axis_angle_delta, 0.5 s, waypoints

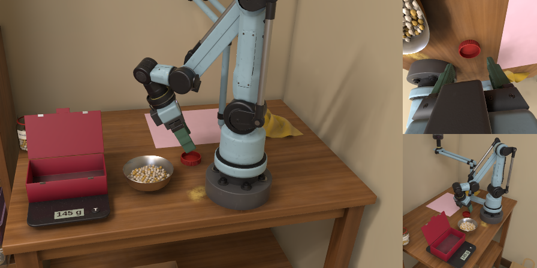R 94 -149 888, -47 3 -88, -7 -100 0, 70. Camera 335 819 1450, -24 -84 -48, -97 25 5

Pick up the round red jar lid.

position: -1.2 -0.2 -4.9; rotation: -0.33 -0.46 -0.83 0.1
